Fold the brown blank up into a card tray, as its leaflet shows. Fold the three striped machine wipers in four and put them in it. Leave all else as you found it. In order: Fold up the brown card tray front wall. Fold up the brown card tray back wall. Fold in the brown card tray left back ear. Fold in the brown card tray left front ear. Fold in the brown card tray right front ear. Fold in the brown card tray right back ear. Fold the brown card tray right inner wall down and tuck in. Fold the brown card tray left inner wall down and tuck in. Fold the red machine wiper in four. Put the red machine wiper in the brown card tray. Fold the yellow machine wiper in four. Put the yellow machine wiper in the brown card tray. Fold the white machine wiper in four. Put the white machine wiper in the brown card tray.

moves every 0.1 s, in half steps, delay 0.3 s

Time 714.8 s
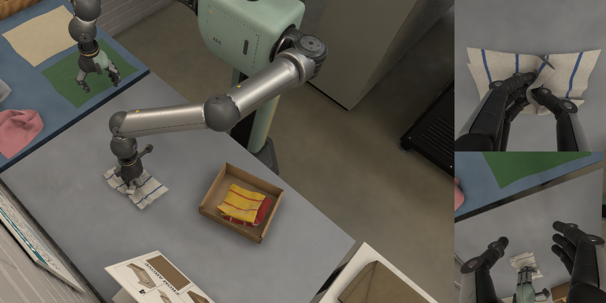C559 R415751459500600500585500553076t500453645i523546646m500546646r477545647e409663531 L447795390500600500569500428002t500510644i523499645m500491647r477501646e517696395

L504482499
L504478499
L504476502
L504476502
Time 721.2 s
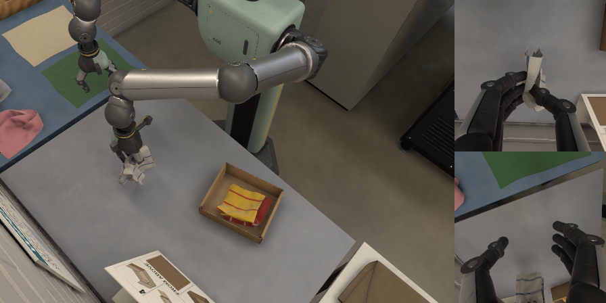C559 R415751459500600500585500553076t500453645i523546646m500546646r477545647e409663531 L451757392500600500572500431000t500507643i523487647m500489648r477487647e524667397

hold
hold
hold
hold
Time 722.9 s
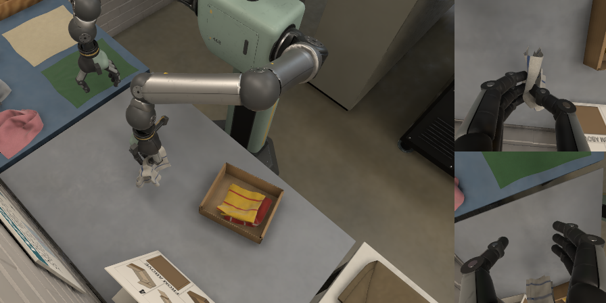C559 R415751459500600500585500553076t500453645i523546646m500546646r477545647e409663531 L465756391500600500579500438000t500507643i523487647m500489648r477487647e538662389

L544500501500492500500
L545500502500492500500
L547500504500492500500
L547502504502492499500
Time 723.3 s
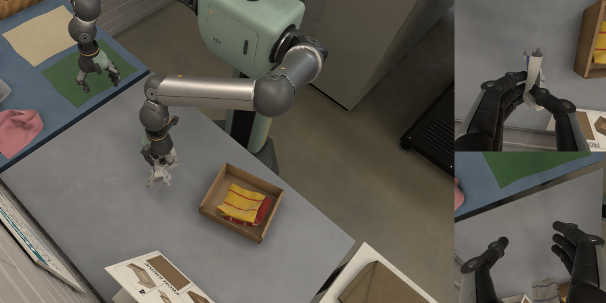C559 R414751459500600500585500553076t500453645i523546646m500546646r477545647e409663531 L474756391500600500582500443000t500506643i523487647m500489648r477487647e545662384

L548504506502492499500e537500486
L548504506500492500500e539500487
L547506504500492500500e537502489
L546508500500492500500
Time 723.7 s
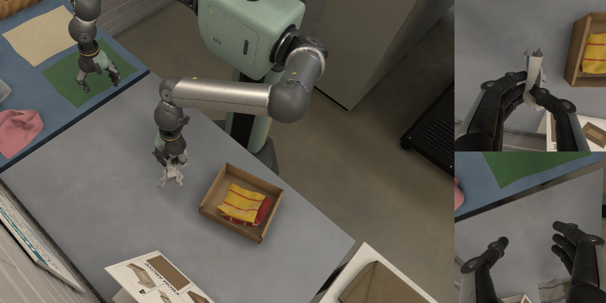C559 R415751459500600500585500553076t500453645i523546646m500546646r477545647e409663531 L483757391500600500585500448000t500506643i523487647m500489648r477487647e554662381

L543508497500492500500
L541512493
L541518493
L539522492
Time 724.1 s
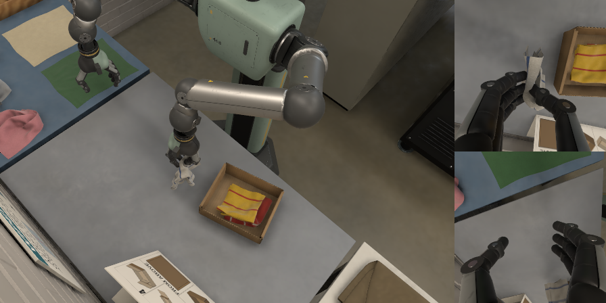C559 R415751459500600500585500553076t500453645i523546646m500546646r477545647e409663531 L493758392500600500588500453000t500506643i523487647m500489648r477487647e562662378

L539522487
L539518487
L537512486
L539506485
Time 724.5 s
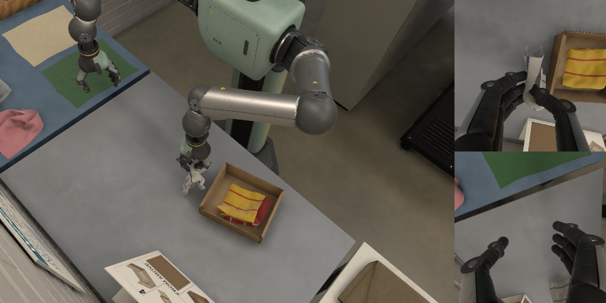C559 R415751459500600500585500553076t500453645i523546646m500546646r477545647e409663531 L501762390500600500589500455000t500506643i523487647m500489648r477487647e570665375

L538502483e536500497
L536502484
L536500484
L535500483
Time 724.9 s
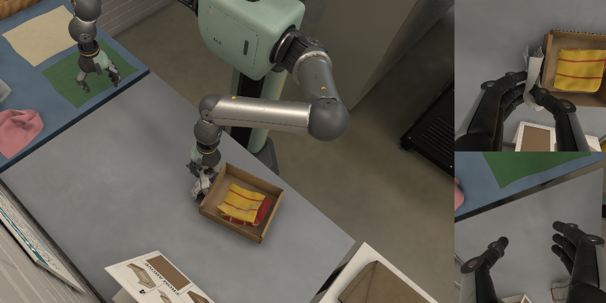C559 R415751459500600500585500553076t500453645i523546646m500546646r477545647e409663531 L509765387500600500589500455000t500506643i523487647m500489648r477487647e577668374

L533500484
L532502485
L529502488
L527504489
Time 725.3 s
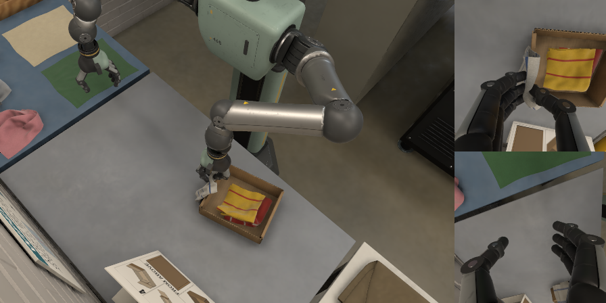C559 R415751459500600500585500553076t500453645i523546646m500546646r477545647e409663531 L516766383500600500589500455000t500506643i523487647m500489648r477487647e585668373

L525506490
L525510490
L524510491
hold
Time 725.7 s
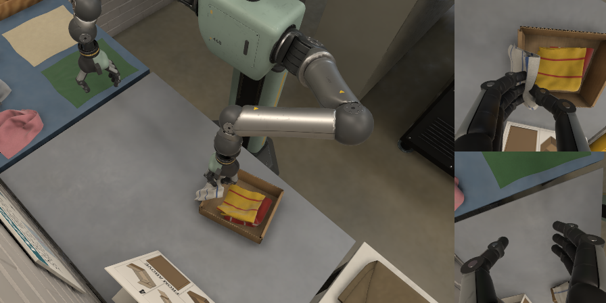C559 R415750459500600500585500553076t500453645i523546646m500546646r477545647e409663531 L522766380499600500589501455000t500506643i523487647m500489648r477487647e592670373

L504500499
hold
hold
hold
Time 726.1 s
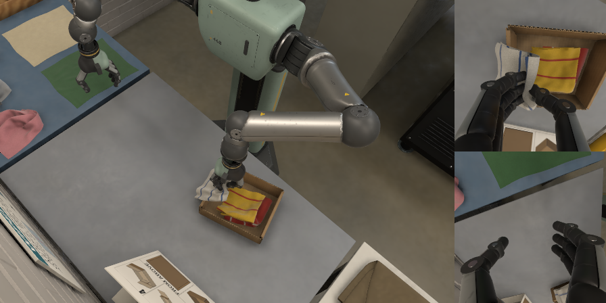C559 R415750459500600500585500553076t500453645i523546646m500546646r477545647e409663531 L526768378500600500589501455000t500506643i523487647m500489648r477487647e596672373

hold
L507502499
L510508497e503500500
L515512496
L516514495
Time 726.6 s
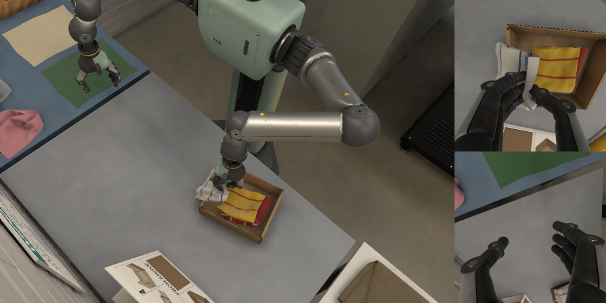C559 R415750459500600500585500553076t500453645i523546646m500546646r477545647e409663531 L526768378500600500589500455000t500506643i523487647m500489648r477487647e596672373

L515516496
L513516494
L513518494
L513522494
